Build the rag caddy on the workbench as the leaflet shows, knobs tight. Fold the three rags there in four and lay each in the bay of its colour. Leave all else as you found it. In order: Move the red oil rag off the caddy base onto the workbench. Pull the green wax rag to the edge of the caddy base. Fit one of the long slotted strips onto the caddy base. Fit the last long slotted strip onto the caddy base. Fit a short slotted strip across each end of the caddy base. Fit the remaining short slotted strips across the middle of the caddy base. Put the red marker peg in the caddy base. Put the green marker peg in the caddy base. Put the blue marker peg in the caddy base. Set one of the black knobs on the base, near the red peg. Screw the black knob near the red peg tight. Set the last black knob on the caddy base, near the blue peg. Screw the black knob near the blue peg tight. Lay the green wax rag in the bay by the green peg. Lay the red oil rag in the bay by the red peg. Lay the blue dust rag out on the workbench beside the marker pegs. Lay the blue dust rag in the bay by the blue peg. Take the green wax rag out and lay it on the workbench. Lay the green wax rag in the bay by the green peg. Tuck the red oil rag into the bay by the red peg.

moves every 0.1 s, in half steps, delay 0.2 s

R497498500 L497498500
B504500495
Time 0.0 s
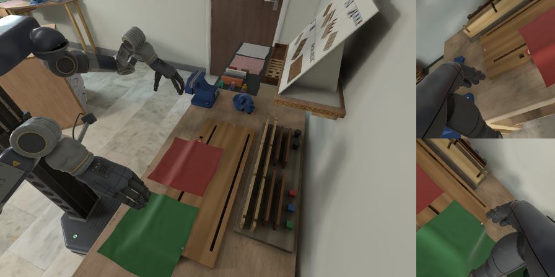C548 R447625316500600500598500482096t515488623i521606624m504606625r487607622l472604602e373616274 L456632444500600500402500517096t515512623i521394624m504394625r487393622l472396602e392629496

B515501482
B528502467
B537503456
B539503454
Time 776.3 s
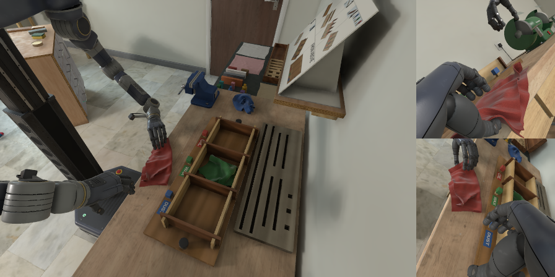C548 R433638317500600500550500587069t515505624i521589625m504589625r487590622l473588609e346586291 L443675398524564427480577561046t515484625i521423626m504422625r488424622l473422609e373637498

L495496503496500499500
Lm500504500
Lt500496500i500502500m500501500r500504500l500504500
Lt499500500i500499500m500501500r499500500l500499500
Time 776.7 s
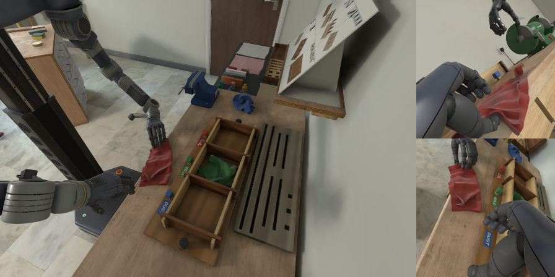C548 R433638317500600500550500587069t515505624i521589625m504589625r487590622l473588609e346586291 L442675399524562425481579559036t515479625i521428625m504427625r488427622l473425609e372637497

Lt500501500i500499500r500499500l500499500
Ll500498500
hold
hold
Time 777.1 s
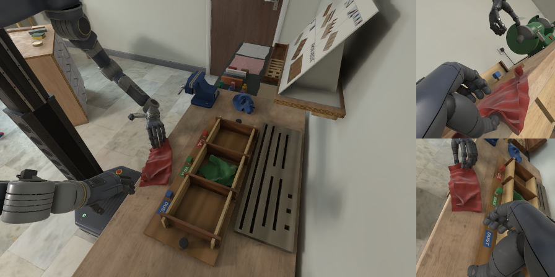C548 R433638317500600500550500587069t515505624i521589625m504589625r487590622l473588609e346586291 L442675399524562425481579559036t515478625i521427625m504428625r488428622l473425609e372637497

L499500499t500499500i500501500r500502500l500502500
L500502497504500501500t500497500i500504500m500503500r500503500l500503500
L500504494506500502500t500494499i500503500m500501500r500505500l500505500
L500504492507500504500t500496500i500503500m500503500l500503500
L500502494509500502500t500497500m500501500r500505500l500505500
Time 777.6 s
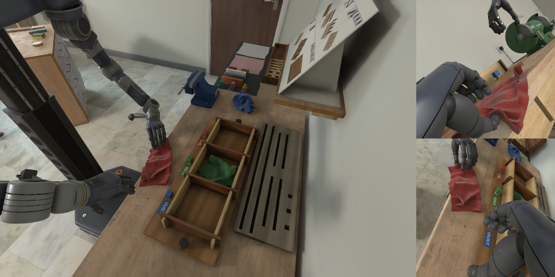C548 R433638317500600500550500587069t515505624i521589625m504589625r487590622l473588609e346586291 L443675398524564427480577561031t515476624i521430625m504429625r488431622l472429609e373637497

L500502497507500501500t500492498i500505499m500503499l500504500
L499502499504500501500t500497500i500505500m500505500
L497500500504500501500t500497500i500505500r500503500l500503500
L496498502504500501500m500504501
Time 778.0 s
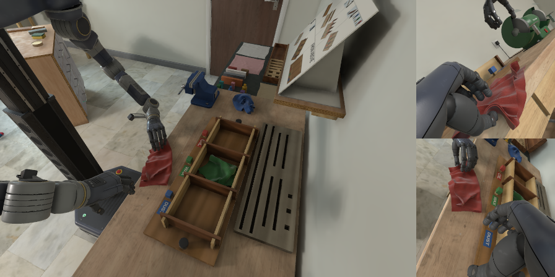C548 R433638317500600500550500587069t515505624i521589625m504589625r487590622l473588609e346586291 L443676397523568430479573565022t515470623i521434625m504432625r488435622l472433609e375636498

L496500502504500501500t500497500i500505500m500505500r500504500l500504500
L496500504t500497500m500505500
Lt500497500i500505500m500505500r500505500l500505500
L498498506t500497500m500504500
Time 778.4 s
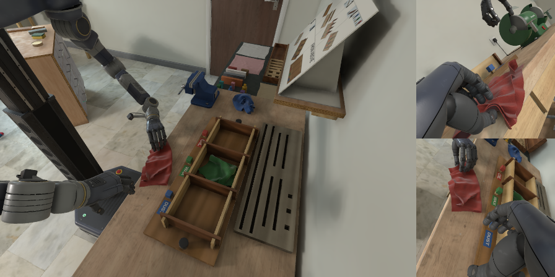C548 R433638317500600500550500587069t515505624i521589625m504589625r487590622l473588609e346586291 L442677397522570432478571567012t515467624i521440625m504439625r488440622l472438609e376635500

L498498506t500496500i500505500m500505500r500506500l500505500
L496498504i500505500m500505500r500506500l500505500
L496498504t499496500i500506500m500505500r500506499l501505500
Lt499496500i500506499m500506499r500506499l501505500
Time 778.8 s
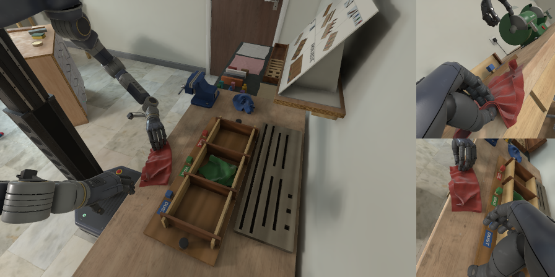C548 R433638317500600500550500587069t515505624i521589625m504589625r487590622l473588609e346586291 L442676398522570432478571567003t516464624i521446626m504445626r488446622l472444609e375635501

Lt500495500i500507498m500506499r500505500l500505500
Lt500493499m500506499l500504500
Lt501491497m500502499
Lt502483494i499510496m500505497
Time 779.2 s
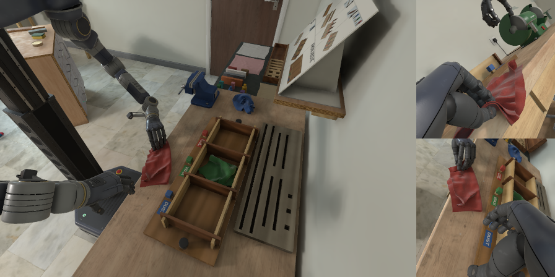C548 R433638317500600500550500587069t515505624i521589625m504589625r487590622l473588609e346586291 L442676398522570432478571567000t515464626i521449626m504449626r488452622l472450609e375635501

Lt502476490i498514494m501507496
Lt502476491
hold
Li499515494
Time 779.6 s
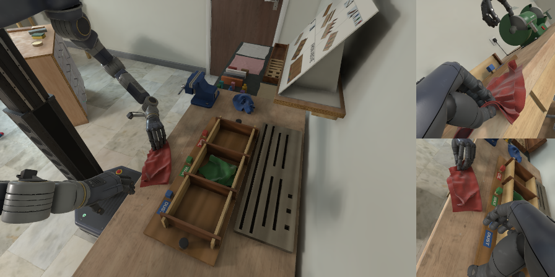C548 R433638317500600500550500587069t515505624i521589625m504589625r487590622l473588609e346586291 L442676398522570432478571567000t515463625i521448626m504449626r488453622l472451609e375635501

hold
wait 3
L499502501
hold
hold
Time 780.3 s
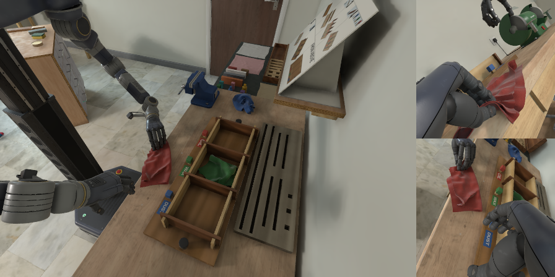C548 R433638317500600500550500587069t515505624i521589625m504589625r487590622l473588609e346586291 L442676398522570432478571567000t515462625i522448626m504449626r488453622l472451609e375635501

hold
L501492501504500501500
L506484502506502502500
L510474506506504502500
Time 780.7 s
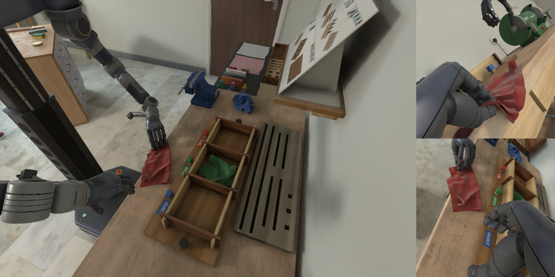C548 R433638317500600500550500587069t515505624i521589625m504589625r487590622l473588609e346586291 L442676398522571433478571567000t515463625i522448626m504449626r488453622l472451609e376634502

L513468506509504502500
L511466502511504502500e559462533
L513464498511504502500e567456530
L511464494511504502500e569450524
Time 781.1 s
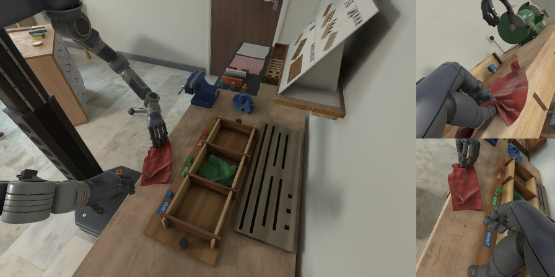C548 R433638317500600500550500587069t515505624i521589625m504589625r487590622l473588609e346586291 L445671399519575437479566572000t515462625i522448626m504450626r488453622l472451609e386628508

L511464491511504502500e575446518
L508464488511506502500e579440511
L506466487511506502500
L508466485511504502500
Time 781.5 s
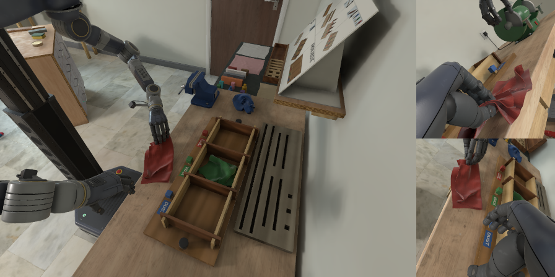C548 R433638317500600500550500587069t515505624i521589625m504589625r487590622l473588609e346586291 L447664398515581444480558579000t515462625i522448626m504450626r488453622l472451609e402616512

L508466485513504503500
L508466485513506503500
L508466485511506502500
L508466485513504501500e555424474
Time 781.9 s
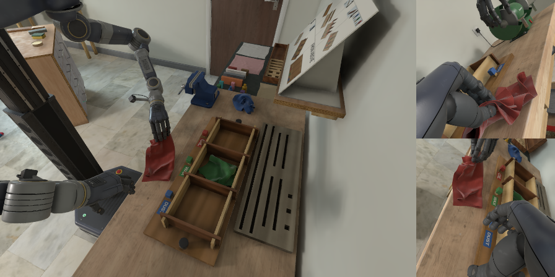C548 R433638317500600500550500587069t515505624i521589625m504589625r487590622l473588609e346586291 L449656394511587451482550585000t515462625i522448626m504450626r488453622l472451609e419598510

L508466485513504501500e549426469
L508466485511506502500
L506466487511506502500
L506466484511506502500
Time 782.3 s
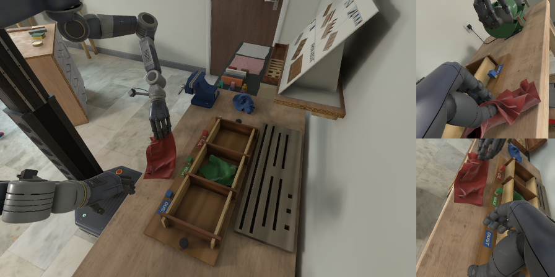C548 R433638317500600500550500587069t515505624i521589625m504589625r487590622l473588609e346586291 L451649391508591459485541590000t515462625i522448626m504450626r488453622l472451609e430582504

L505466486511506502500
L505466486510506501500e515452474
L503466487508506500500
L503466487508506500500
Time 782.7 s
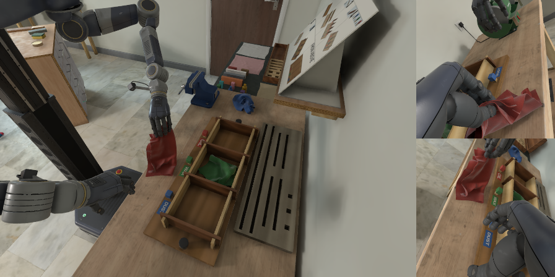C548 R433638317500600500550500587069t515505624i521589625m504589625r487590622l473588609e346586291 L453642388504594467489533594000t515462625i522448626m504450626r488453622l472451609e435568497

L503464487507506501500
L503466487507506501500
L503466487507506501500
L502464486507508498500
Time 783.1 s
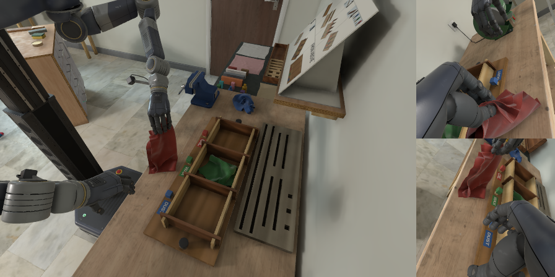C548 R433638317500600500550500587069t515505624i521589625m504589625r487590622l473588609e346586291 L454635385502596473493527596000t516462625i522448626m504450626r488453622l472451609e437559492

L502466486507508498500
L503466487508506500500
L502466489507506501500
L503466487507506501500
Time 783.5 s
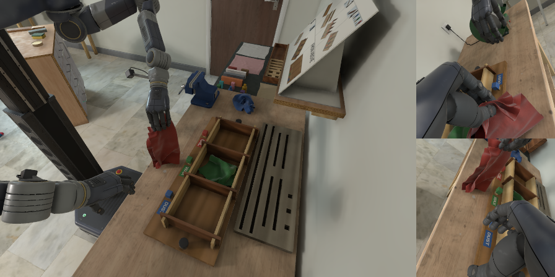C548 R433638317500600500550500587069t515505624i521589625m504589625r487590622l473588609e346586291 L455628382501598479498521598000t516462625i522448626m504450626r488453622l472451609e437553487

L502466486507506501500
L503466487508506500500e506498481
L502466489508508500500e507506483
L502466489507508501500
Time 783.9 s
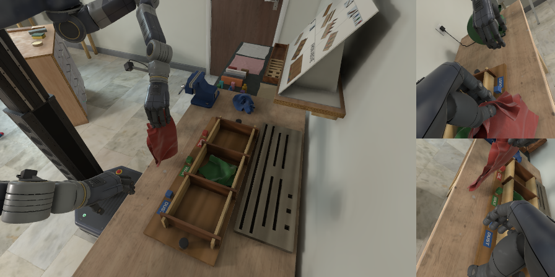C548 R433638317500600500550500587069t515505624i521589625m504589625r487590622l473588609e346586291 L456620379500599484503516599000t516462625i522448626m504450625r488453622l472451609e438550483

L502468489507506501500
L502472489506504500500
L501480493
L499490499501502499500e504508493
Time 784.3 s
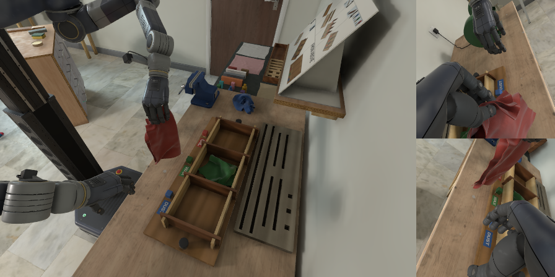C548 R433638317500600500550500587069t515505624i521589625m504589625r487590622l473588609e346586291 L457614376499600490508510599000t516462625i522448626m504450625r488453622l472451609e439548478

hold
hold
hold
hold
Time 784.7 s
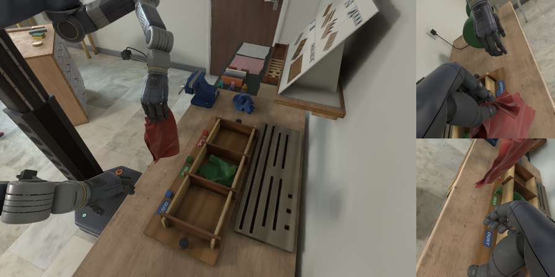C548 R433638317500600500550500587069t515505624i521589625m504589625r487590622l473588609e346586291 L457612375499600491509509599000t516462625i522448626m504450625r488453622l472451609e439549478

hold
hold
hold
hold
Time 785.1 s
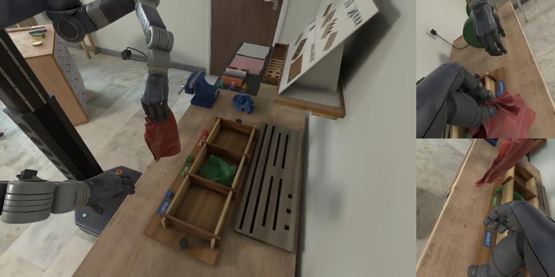C548 R433638317500600500550500587069t515505624i521589625m504589625r487590622l473588609e346586291 L457612375499600491509509599000t516462625i522448626m504450625r488453622l472451609e439549478

hold
hold
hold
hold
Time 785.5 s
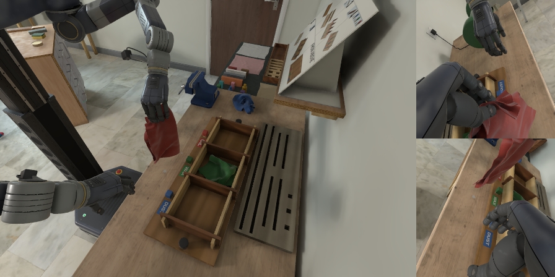C548 R433638317500600500550500587069t515505624i521589625m504589625r487590622l473588609e346586291 L457612375499600491509509599000t516462625i522448626m504450625r488453622l472451609e439549478

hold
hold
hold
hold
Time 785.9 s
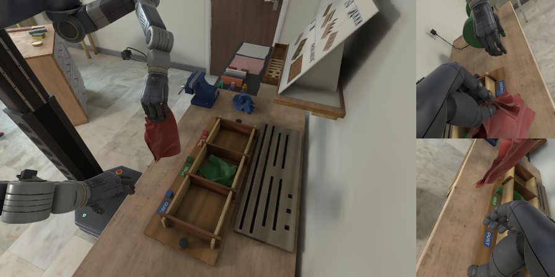C548 R433638317500600500550500587069t515505624i521589625m504589625r487590622l473588609e346586291 L457612375499600491509509599000t516462625i522448626m504450625r488453622l472451609e439549478

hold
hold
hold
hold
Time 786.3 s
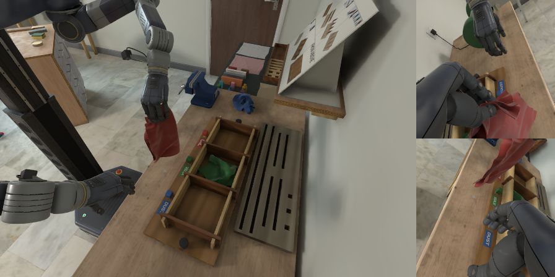C548 R433638317500600500550500587069t515505624i521589625m504589625r487590622l473588609e346586291 L457612375499600491509509599000t516462625i522448626m504450625r488453622l472451609e439549478

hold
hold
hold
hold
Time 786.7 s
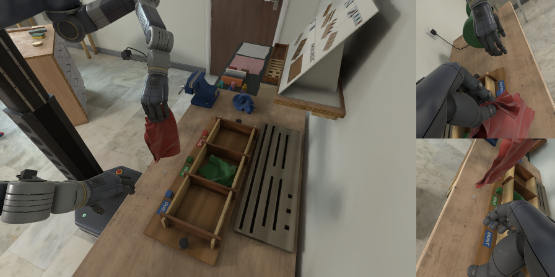C548 R433638317500600500550500587069t515505624i521589625m504589625r487590622l473588609e346586291 L457612375499600491509509599000t516462625i522448626m504450625r488453622l472451609e439549478

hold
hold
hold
R499490501e504490501 L499490501e503494497
R499474501e504474501 L499474501e503478497
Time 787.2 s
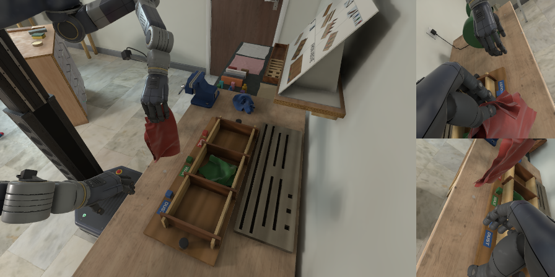C548 R433638317500600500550500587069t515505624i521589625m504589625r487590622l473588609e346586291 L457612375499600491509509599000t516462625i522448626m504450625r488453622l472451609e439549478

R497458503e504462501 L497460503e503464497
R497452503e504456501 L497454503e501458499
R497454503e504456501 L497454503e503458497
R499464501e504464501 L497464503e503468497
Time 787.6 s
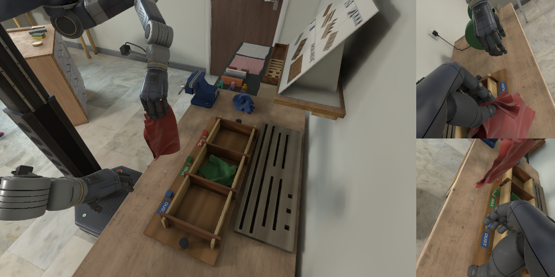C548 R433631317500600500550500587069t515505624i521589625m504589625r487590622l473588609e346578291 L457605375499600491509509599000t516462625i522448626m504450625r488453622l472451609e439541478

R499482501e504482501 L499482501e501482496
Le501498496
hold
hold
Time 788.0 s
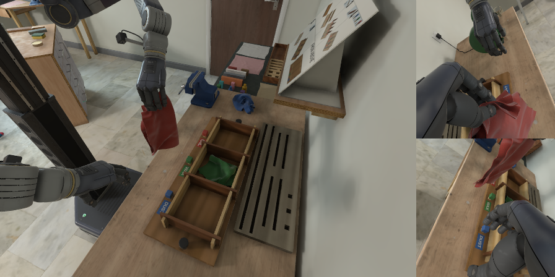C548 R433625317500600500550500587069t515505624i521589625m504589625r487590622l473588609e346574291 L457600375499600491509509599000t516462625i522448626m504450625r488453622l472451609e439536478

L497496503
hold
hold
Le506522502
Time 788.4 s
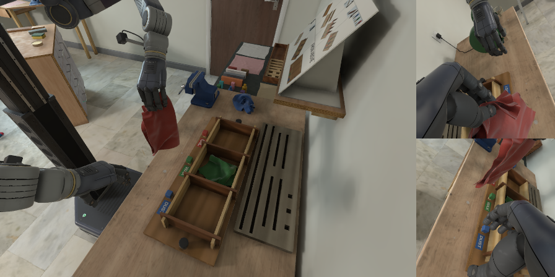C548 R433625317500600500550500587069t515505624i521589625m504589625r487590622l473588609e346574291 L457599375499600491509509599000t516462625i522448626m504450625r488453622l472451609e439536478

Le510538504
hold
hold
hold
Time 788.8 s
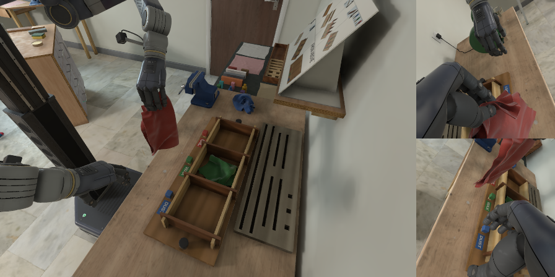C548 R433625317500600500550500587069t515505624i521589625m504589625r487590622l473588609e346574291 L457599375499600491509509599000t516462625i522448626m504450625r488453622l472451609e440541479

hold
B501500500
B506501500
B515503500
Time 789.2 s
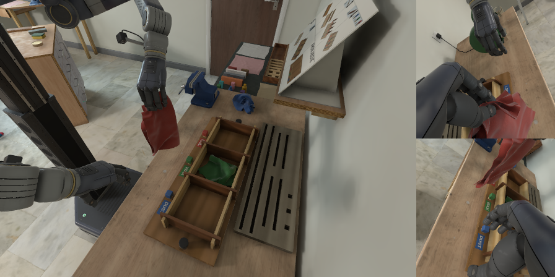C548 R433625317500600500550500587069t515505624i521589625m504589625r487590622l473588609e346574291 L457599375499600491509509599000t516462625i522448626m504450625r488453622l472451609e440541479

B524504500
B533505500
B540506500
B544508500
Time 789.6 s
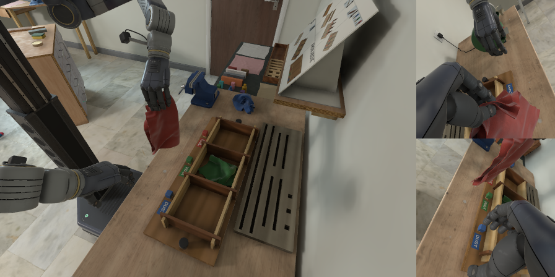C548 R440625316501600500550500587069t515505624i521589625m504589625r487590622l473588609e356574289 L464599374500600491509509599000t516462625i522448626m504450625r488453622l472451609e450541476

B547508500
B549508499
B548508499
B545508500
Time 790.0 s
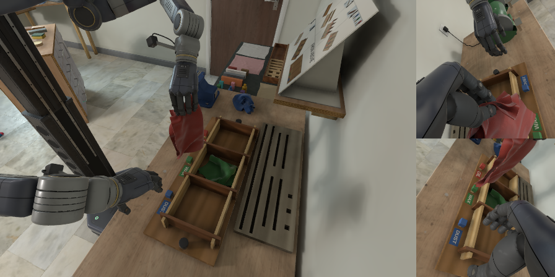C548 R461625312500600500550500587069t515505624i521589625m504589625r487590622l473588609e376574285 L485600370499600491509509599000t516462625i522448626m504450625r488453622l472451609e470541473

B541507500
B535505500
B527504500
B519503500
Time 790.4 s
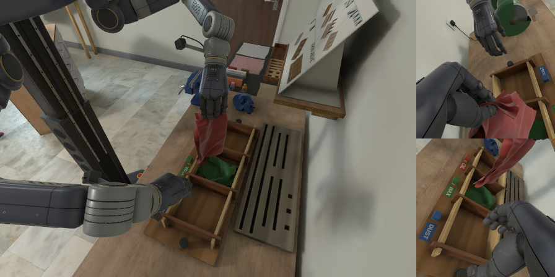C548 R480625308500600500550500586069t515505624i521589625m504589625r487590622l473588609e394574281 L504600366499600491509509599000t516462625i522448626m504450625r488453622l472451609e488541469

B509502500
hold
hold
hold
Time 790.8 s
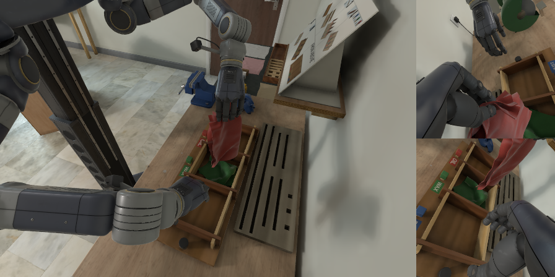C548 R487625307500600500550500587069t515505624i521589625m504589625r487590622l473588609e399574280 L511600365499600491509509599000t516462625i522448626m504450625r488453622l472451609e493540469

hold
hold
hold
hold
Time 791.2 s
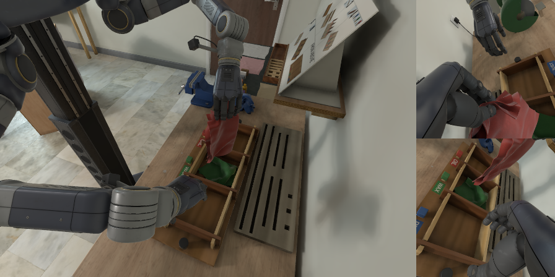C548 R486625307500600500550500587069t515505624i521589625m504589625r487590622l473588609e399574281 L510599365500600491509509599000t516462625i522448626m504450625r488453622l472451609e493541468

hold
hold
hold
hold
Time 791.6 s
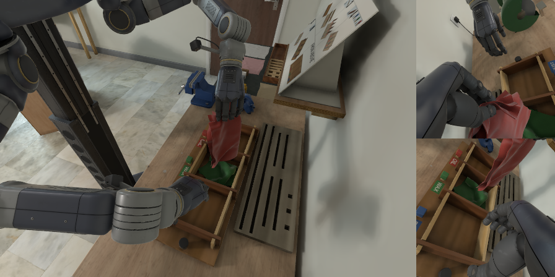C548 R486625307500600500550500587069t515505624i521589625m504589625r487590622l473588609e399574280 L510599365499600491509509599000t516462625i522448626m504450625r488453622l472451609e493541469

R500500503i500499500m500499500r500499500l499503499
R495500509 L500500508500506500500
R491498516500502500500t500501500m501500500r500498500l499502500 L501500514500512500500
R486498522t501506500i500497500m500499500 L502498518500516500500
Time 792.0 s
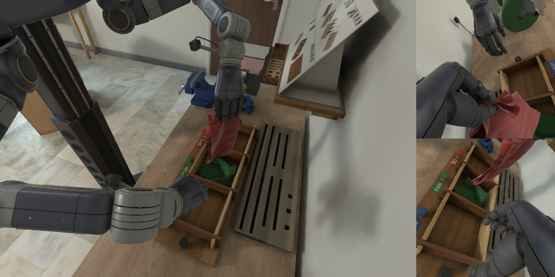C548 R486625307500600500550500587069t515505624i521589625m504589625r487590622l473588609e399574280 L510599365499600491509509599000t516462625i522448626m504450625r488453622l472451609e493541468

R483498528500504500500t500503500m500497500r500497500l500499500 L504498522500520500500
R482498529t500506500i500497500l500499500 L504500525500522500500
R483498528500504500500t500501500i500498500m500497500r500497500l500498500 L506500527500522500500
R483498528500504500500t500504500i500498500m500499500 L507500525500522500500
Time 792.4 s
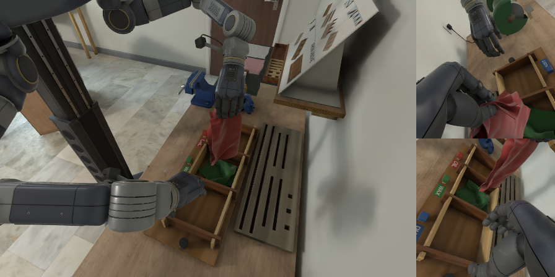C548 R483625312500600500552500585063t515509624i521586625m504587625r487587622l473588609e396574280 L512599369498600492523509597000t516462625i522448626m504450625r488453622l472451609e494547470

R483498528500504500500t500508500i500495500m500498500r500497500l500498500 L506500524501522499500e502510494
R482500529t500502500i500498500m500499500l500498500e491496498 L503500524501522499500e504506493
R482500529500504500500t500507500i500495500m500496500r500497500l500497500e491494498 L506498524500520500500e504508493
R482498529t500497500i500499500e490500499 L506498524501520501500
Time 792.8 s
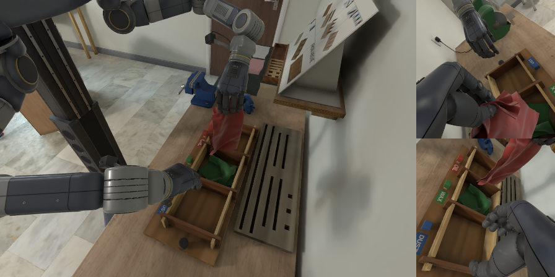C548 R480625318500600500554500584053t515515624i521582625m504584625r487583622l473586609e392574280 L513600374498600492539508592000t516462625i522448626m504450625r488453622l472451609e494549470

R483498528500504500500t500498500i500499500m500496500r500498500l500498500e493498499 L504500525501522501500
R483498528 L504500525500522500500
R483498528500504500500t500501500i500498500m500497500r500497500l500498500 L506500524501522499500
R482498529t500505500i500497500m500499500l500498500 L506500524501522499500
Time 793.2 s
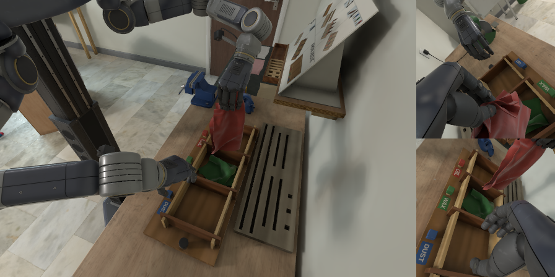C548 R477625323500600500557500582051t515514624i521580625m504580625r487581622l473583609e390574279 L515600379496600493553508584000t516462625i522448626m504450625r488453622l472451609e495551469

R482500529501504499500t500503500i500497500m500497500r500497500l500498500 L506500524500522500500
R482500529t500504500i500498500l500498500 L504500525500522500500
R482498529500504500500t501509498i500495499m500496499r500497500l500497500 L503500524501522499500
R482498532500504500500t500503500i500498500m500499500 L504504522501522499500
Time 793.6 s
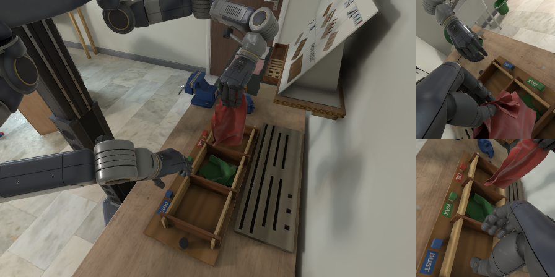C548 R473625329500600500559500581045t515517624i521577625m504577625r487578622l473580609e387574279 L516600384495600494567508574000t516461625i522448626m504450625r488453622l472451609e496553467

R481500537500504500500t500507499i500495500m500497500r500497500l500497500e500490497 L504508522501520501500e503502484
R478500540500506500500t500499500i500500501m500499500 L502514518501516501500e502504486
R478500540500506500500t500506499i500497499m500498499r500498500l500497500 L501520514500512500500e503508487
R480502541500506500500t500497501i500499500m500498500 L500524508500508500500
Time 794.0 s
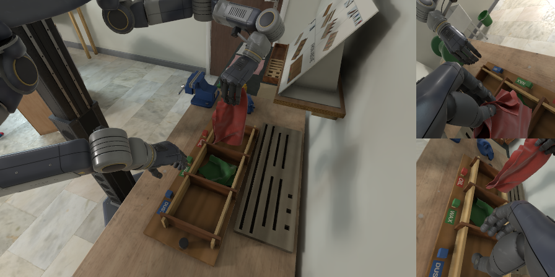C548 R469625337500600500562500579034t515524624i521572625m504574625r487575622l473577609e386572279 L518601389494600495577508563000t516461625i522448626m504450625r488453622l472451609e496554464

R480502541500506500500t500498501m500498500r500498500l500498500 L499526504500504500500
R480500541500506500500t500501500i500498500m500500501 L497528503500502500500
R480502541500506500500t499500500i500498500m500498500r500498500l500498500 L496530502500502500500
R480500541500506500500t500504500i500498500m500499500 L497530500500502500500
